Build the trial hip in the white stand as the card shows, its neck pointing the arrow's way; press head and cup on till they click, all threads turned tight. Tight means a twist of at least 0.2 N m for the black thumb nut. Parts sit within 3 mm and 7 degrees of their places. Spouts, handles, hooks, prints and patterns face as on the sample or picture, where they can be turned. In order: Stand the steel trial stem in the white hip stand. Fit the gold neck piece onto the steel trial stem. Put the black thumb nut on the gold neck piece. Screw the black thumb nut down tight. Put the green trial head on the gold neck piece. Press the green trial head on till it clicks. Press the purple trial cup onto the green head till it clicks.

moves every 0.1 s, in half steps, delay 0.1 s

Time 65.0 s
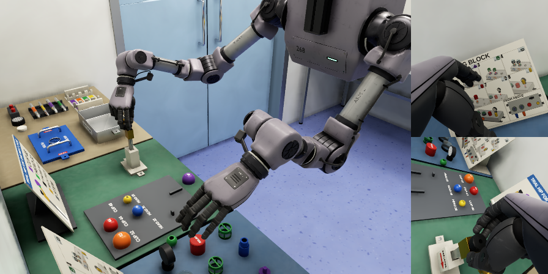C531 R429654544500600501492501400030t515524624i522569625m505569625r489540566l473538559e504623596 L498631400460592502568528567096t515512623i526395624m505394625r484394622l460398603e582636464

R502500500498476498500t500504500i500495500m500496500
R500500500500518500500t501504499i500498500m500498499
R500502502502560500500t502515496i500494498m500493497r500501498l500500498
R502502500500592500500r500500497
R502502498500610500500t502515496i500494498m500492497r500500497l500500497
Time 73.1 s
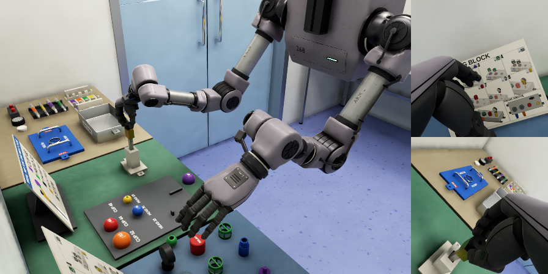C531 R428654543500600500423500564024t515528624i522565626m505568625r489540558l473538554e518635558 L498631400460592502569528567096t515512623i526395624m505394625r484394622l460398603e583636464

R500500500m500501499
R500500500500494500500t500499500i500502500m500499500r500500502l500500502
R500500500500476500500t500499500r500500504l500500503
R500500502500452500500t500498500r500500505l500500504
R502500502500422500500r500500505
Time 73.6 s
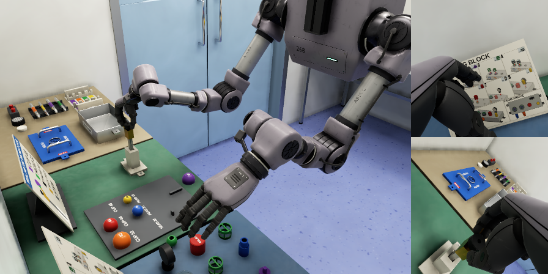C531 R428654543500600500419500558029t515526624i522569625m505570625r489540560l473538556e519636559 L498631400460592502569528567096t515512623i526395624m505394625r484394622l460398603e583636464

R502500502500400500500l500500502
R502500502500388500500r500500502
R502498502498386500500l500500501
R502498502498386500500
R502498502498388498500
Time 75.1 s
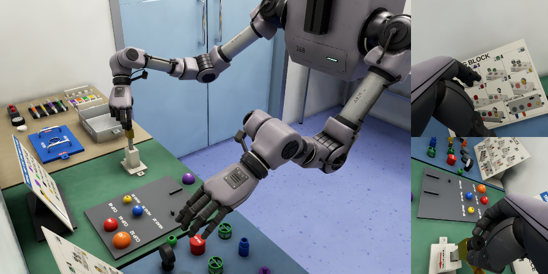C531 R429654544500600501499501400023t515527624i522565625m505565625r489540566l473538559e501621593 L498631400460592502569528567096t515512623i526395624m505394625r484394622l460398603e583636464

R500502498498612500500t502520494i499490497m500489496
R500500496498612502500m500489496r500500497l500500498
R500500496500612502500t502519493i499489496m500487495r500500497l500500498
R498500498502616502500t502518494i499490497l500500498
R498500498502616500500t501515496i499492498m500490497r500500497l500500498
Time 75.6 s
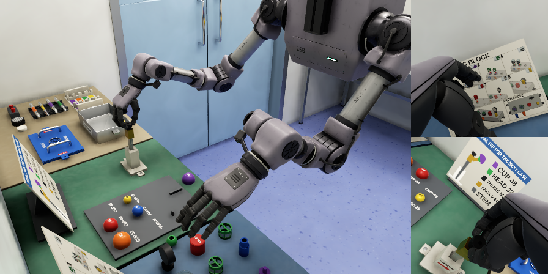C531 R429654544500600500417500445018t515530624i522562625m505565625r489540561l473538556e516633593 L498631400461592502569528567096t515512623i526395624m505394625r484394622l460398603e583636464

R498500498502612500500t501513496i499493498m500491497l500501498
R500500498502612500500t501511497i500494498m500492497r500501497l500501498
R500500498502604500500t501507498i500496499m500495498r500500499l500500499
R500500498504582500500t500502500i500499500m500499500r500500501l500499501
R500500500504548500500t500499500i500500499m500501500
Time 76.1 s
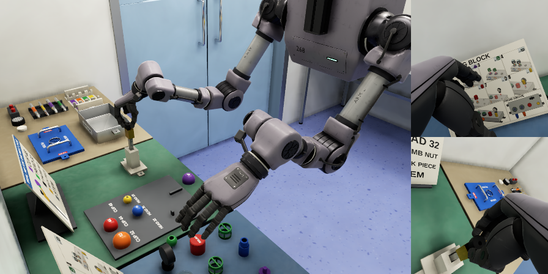C531 R428654543500600499409501542019t515530624i522563625m505565626r488540557l473539553e520637564 L498631400460592502568528567096t515512623i526395624m505394625r484394622l460398603e582636464

R502500500502504500500i500501500
R502500502502462498500
R502502502500422498500t500499500i500501500m500501500
R502502502500398500500t500497500i500503500m500504500
R504500502500390500500t500495500i500504500m500504500
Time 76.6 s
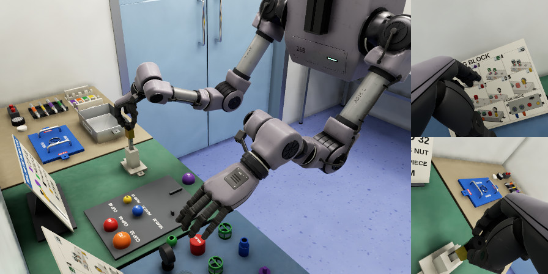C531 R428654543500600500406500534023t515528624i522565625m505567626r489540559l473538554e520638566 L498631400460592502569528567096t515512623i526395624m505394625r484394622l460398603e583636464

R502498502500386500500t500497500
R502498500498384500500t500499500r500500501
R502498502498386498500i500501500r500500503l500500502
R502498502498386498500i500501500m500499499r500500504l500500504
R498496502496384498500r500500504
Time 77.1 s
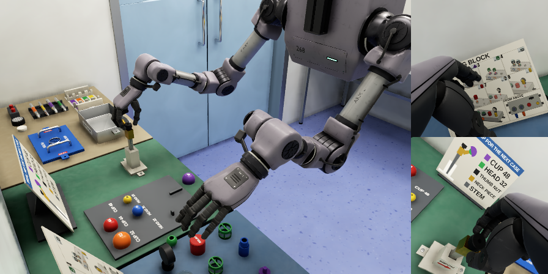C531 R429655544500600502421501438031t515524624i522569625m505571626r489540560l473538555e515633594 L498631400460592502569528567096t515512623i526395624m505394625r484394622l460398603e582636464

R498498502496386498500r500500503l500500503
R498496502496394500500t500501500i500497500m500498500r500500503l500500502
R500496500496416500500t500504500i500495500m500496500
R500498500498452498500m500496500
R502500500500496498500t500503500i500497500m500496500
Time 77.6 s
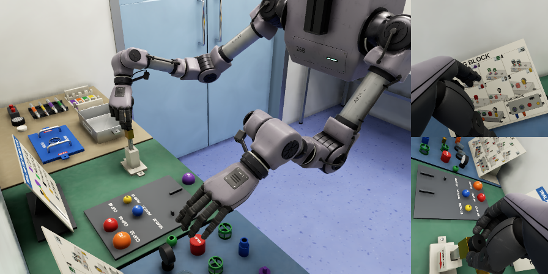C531 R429654544499600500505500400027t515525624i522567625m505568625r489540566l473538559e500620593 L498631400460592502568528567096t515512623i526395624m505394625r484394622l460398603e583636464

R502500500502540500500t500501500m500499500
R502502500502578500500t501514497i499493498m500494498r500500498l500500499
R500502498500602500500t503526491i499487496m500488495r500500497l500500497
R500502498500612502500t503525490i499487495m500487494r500500497
R500500496500612502500t502522492i499487496m500486495r500500497l500500498
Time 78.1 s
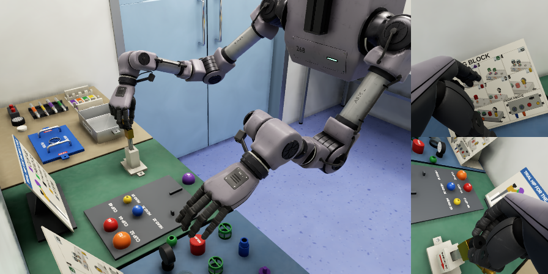C531 R429654544501600501463501407018t515531624i522562625m505566625r489540564l473538558e507625598 L498631400461592502569528567096t515512623i526395624m505394625r484394622l460398603e583636464

R498500498500616502500t501517495i499489497m500488496r500500497l500500498
R498500498500614502500t501515496i499491498m500490497r500500497l500500498
R498500500500614500500t501512496i499493498m500492497r500500497l500500498
R498500500500612500500t501509498i500496499m500494498r500501497l500501498
R498502500502612500500t501506499i500497499m500495499r500501497l500501498
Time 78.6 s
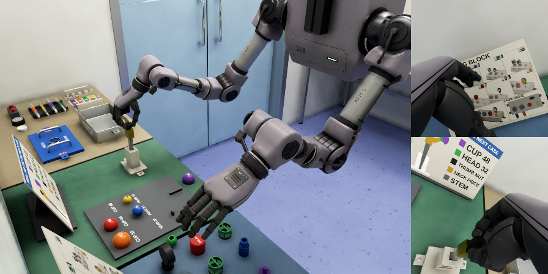C531 R429654543500600499401500485018t515530624i522562625m505565625r489540559l473538555e520638581 L498631400461592502569528567096t515512623i526395624m505394625r484394622l460398603e582636464

R500500500504604500500t501503499i500498499m500496499l500501498
R500500500504582498500t501502499i500498499m500497498r500501500l500501499
R502502500502554498500t501501499i500498499m500497498r500501502l500501500
R502500500502528498500t501502500m500495498r500500503l500500502
Rt501506499i500496499m500493498
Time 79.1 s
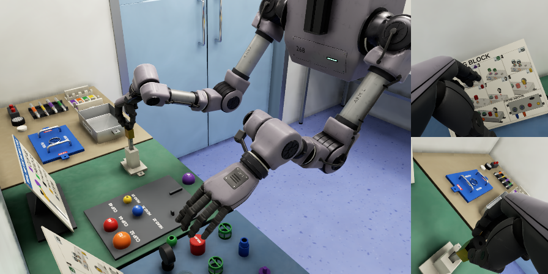C531 R428654543499600499421500561021t515529624i522563625m505567626r488542558l472539552e518636559 L498631400460592502568528567096t515512623i526395624m505394625r484394622l460398603e582636464

R502502500t501513497i499493498m500491497r500499500
Rt502516495i499492497m500490496r500501498l500501499
Rt501510498i500495499m500494498r500501499
Rt500502500i500499500m500499500r500500501l500499500
R502502502500494498500t500499500i500501500m500501500l500499501
R502504502500480500500t500499500i500501500m500501500
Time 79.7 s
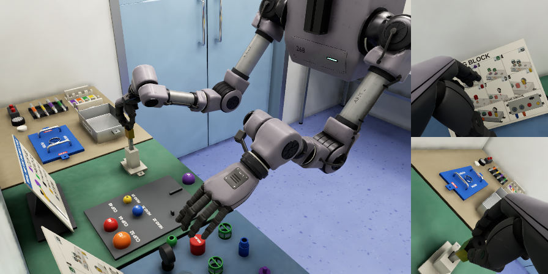C531 R428654543500600500423500563021t515529624i522563625m505566626r488542559l473539553e518635558 L498631400460592502569528567096t515512623i526395624m505394625r484394622l460398603e583636464

R504504502500462500500t500498500i500501500m500501500
R504504502500436498500i500501500m500501500
R502502502500416498500t500496500i500503500m500503500
R502502502500408500500t500497500i500503500m500504500
R500500502498408500500m500502500
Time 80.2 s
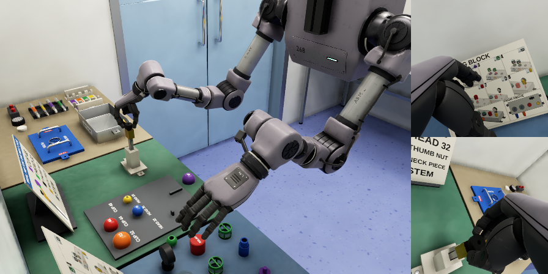C531 R429655544500600501401500516028t515525624i522566625m505569626r488541559l473539554e521638569 L498631400461592502569528567096t515512623i526395624m505394625r484394622l460398603e583636464

R500500502498406500500
R500500502498406500500r500500501
R502502502498408500500
R500500502498414500500t500503500i500497500m500497500r500499506l500499506
R500498502498434498500t500506500i499495500m500494500
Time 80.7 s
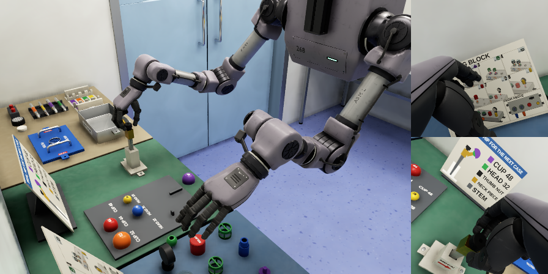C531 R429655544500600501422500437030t515524624i522568625m505570626r488541561l473539554e516634594 L498631400460592502569528567096t515512623i526395624m505394625r484394622l460398603e583636464

R500498500498454498500t500509500i499495500m500491500l500499504
R500498500498476500500t500504500i500499500m500494500
Rt500503499i500497499m500498499
R500500500500502500500t502523491i499487495m500489494r500500498l500500498
R500500500500510500500t505539480i498478491m500480489r500500497
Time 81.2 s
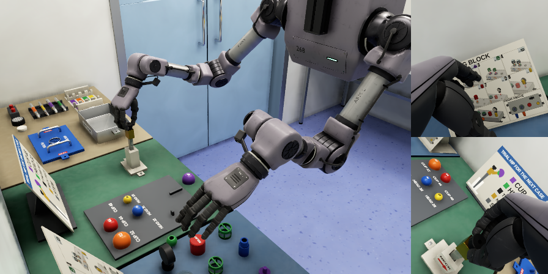C531 R429655544500600500443500418021t515529624i522565626m505565626r489540566l473537559e511628599 L498631400460592502569528567096t515512623i526395624m505394625r484394622l460398603e583636464

R500500500500524500500t506546473i498473489m500476487l500500497
R500500500500544500500i498474489r500500497
R500500498500574500500i498473489m500475487r500500497l500500498
R500500498500600500500i498474489l500500498
R498500500500612500500t511543476i498476490m500475487r500501497l500500498
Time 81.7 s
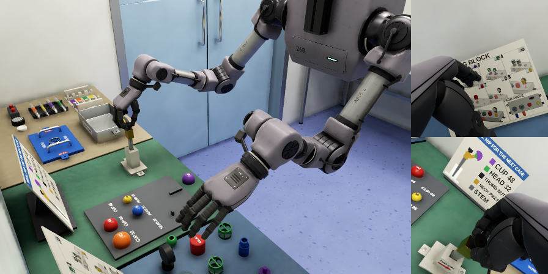C531 R429655544500600500414500449017t510532623i522563625m505565625r489541561l473538556e516633595 L498631400461592502569528567096t515512623i526395624m505394625r484394622l460398603e583636464

R498500502502602500500t512540479i498478491m500476488l500500498
R500498504504582500500t513538481i498480492m500477489r500501497l500501498
R500498504504552500500t513536482i498481492m500478489l500501498
R502500506502526500500t513534484i498482493m500479490r500501498l500501498
Rt514533485
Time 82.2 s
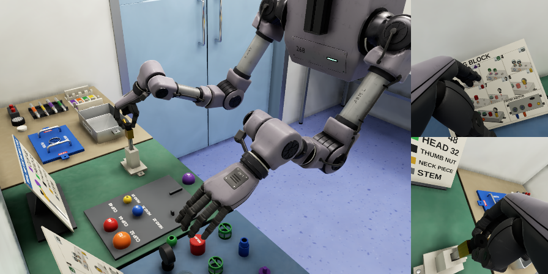C531 R429655543500600499401500517017t509532623i522562625m505566626r488542557l473538552e521639572 L498631399460592502568528567096t515512623i526395624m505394625r484394622l460398603e582636464

Rr500501499l500501499
Rt513532485m500480490l500501499
Rt508522492i499488496m500486494
R502500506t498505499i500498500m500496499l500499500
R502500506502500498500t494499500i500501500m500500501l500499501
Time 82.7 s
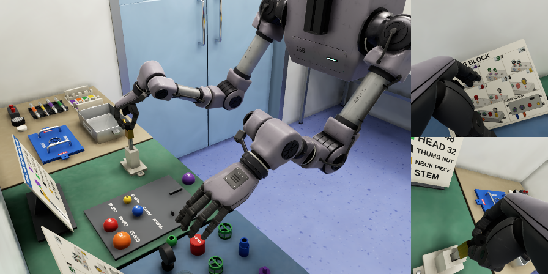C531 R429655543499600499402500518017t516532624i522562625m505566626r488543556l472540551e522639571 L498631399460592502569528567096t515512623i526395624m505394625r484394622l460398603e583636464

Rt496499500i500501500m500500499
R500500506502494500500t498499499i500501499m500500499
R500500506502482500500t499499500i500501500
R500500506500466500500t499496500i500504500m500502500
R498500504500440500500t501492500i501507500m500505499r500498504l500499503
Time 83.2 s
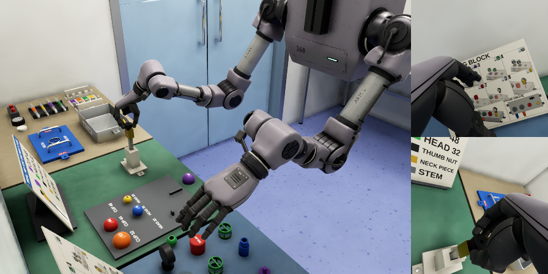C531 R429655543500600500401500510023t511529624i522565625m505569626r488543556l473539552e521639572 L498631400461592502569528567096t515512623i526395624m505394625r484394622l460398603e583636464

R498500502500420500500t503494500i501507499m500504499r500499505l500499505
R498500502500412500500t503497501i500503500m500501500r500499505l500499505
R500498502500418500500t503503501i500496500m500496500r500499507l500500505
R500498502498436500500t502508500i499492500m500492500
R500498500498456500500t501510500i499490500m500490500r500499504
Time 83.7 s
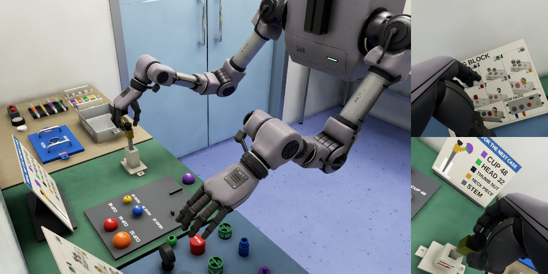C531 R429655544500600501416500445030t514525625i522569625m505570625r489541564l473537558e517635591 L498631400460592502569528567096t515512623i526395624m505394625r484394622l460398603e583636464

R500498500498478500500t500505500
Rt500502499i500499500m500498499
Rt502523492i499491497m500490495r500500498l500500498
R500500500500506500500t505540480i499482492m500482490r500500497
R498500500500520500500t507547473i498476489m500477487r500500497l500500497
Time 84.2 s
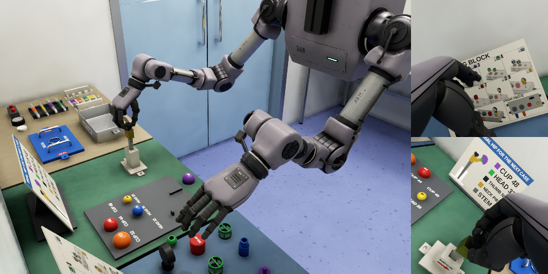C531 R429655544500600500424500434019t515530624i522564625m505564625r489540565l473538558e515632596 L498631400461592502569528567096t515512623i526395624m505394625r484394622l460398603e583636464

R500498498500536500500i498476489r500500497
R500498498500558500500t507546473i498474489m500475487r500500497l500500498
R498498500500576500500t508545473r500500497l500500498
R498498502502586500500t510544474i498476489m500475487r500500497l500500498
R498498504502584500500t514543476i498479491m500475487r500501497l500501498
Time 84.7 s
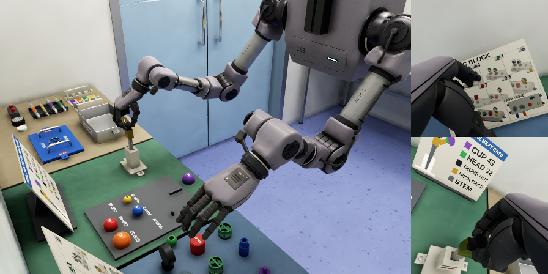C531 R429655543500600499403500477017t507532623i522561625m505565626r489540560l473538555e519637586 L498631399461592502568528567096t515512623i526395624m505394625r484394622l460398603e583636464

R498498506504566500500t517540479i499482493m500476488r500501497l500501498
R498498508504542500500t519538481i499484494m500476489l500501498
R498498510504522500500t516536482i499487495m500476489r500501498l500501498
Rt515535483i499488495m500477489
Rt513534484i499488495r500502499l500501499
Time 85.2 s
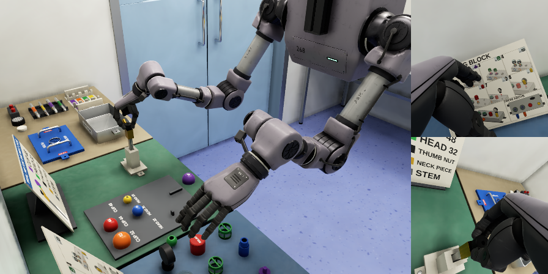C531 R428655542500600499402500518016t511532624i522559624m505567626r488542556l472539552e521639570 L498631399460592502569528567096t515512623i526395624m505394625r484394622l460398603e582636464

Rt507533484i499488495m500474488
R504500512t498509496i499494498m500484493
Rt496492503i500498499m500499499r500499500
Rt496487505i500500499m500503500
Ri500500499m500503500
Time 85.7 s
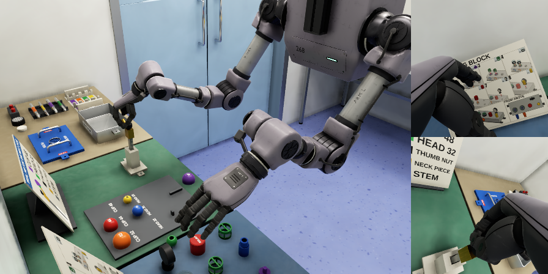C531 R428655542499600499402499519000t524550617i521558624m505564626r488543556l472540551e521639570 L498631399460592502569528567096t515512623i526395624m505394625r484394622l460398603e582636464

Rt495488504m500503500
Rt495488504i500499500
Rt494483505i500502500m500504500
Rt490474506i501507501m500506500r500499504l500498503
Rt488470506i501509501m500503500r500498506l501498505
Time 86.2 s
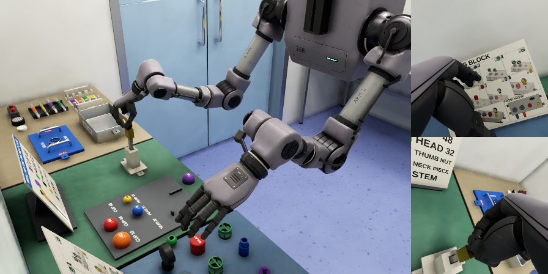C531 R428654543499600500402499519006t525544619i522560624m505569626r488542556l472540551e521638570 L498631399460592502569528567096t515512623i526395624m505394625r484394622l460398603e583636464

Rt486470505i501507501r500498508l501498506
Rt492487502i500504501m500498500l500499505
Rt500503501r500500504
Rt503510500l500500502
hold
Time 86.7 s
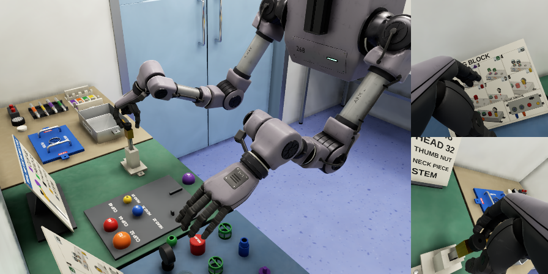C531 R429655544500600500402500519038t512517625i522569625m505570626r489540565l473537559e521639570 L498631400460592502569528567096t515512623i526395624m505394625r484394622l460398603e582636464

Rr500500501
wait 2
R500498500
R500492500t501499500i500502500m500501500
R500478496498500500500t501497500i500504500m500503500
R502468490496498500500t500499500i500501500m500501500
